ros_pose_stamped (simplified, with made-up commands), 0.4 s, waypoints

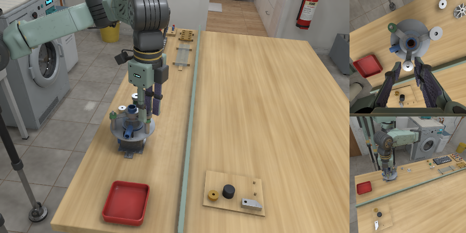R 669 -277 989, 0 0 -100, 61 79 0, 32. Camera 617 -852 1413, 17 78 -60, 98 -16 6
pose: {position: {x: 0.6691, y: -0.2772, z: 0.9888}, orientation: {x: -0.323, y: -0.947, z: 0.001, w: 0.001}}
gripper: {position: 0.0321}

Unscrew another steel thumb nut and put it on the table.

pose: {position: {x: 0.6689, y: -0.2771, z: 0.9888}, orientation: {x: -0.507, y: -0.862, z: 0.001, w: 0.001}}
gripper: {position: 0.0002}
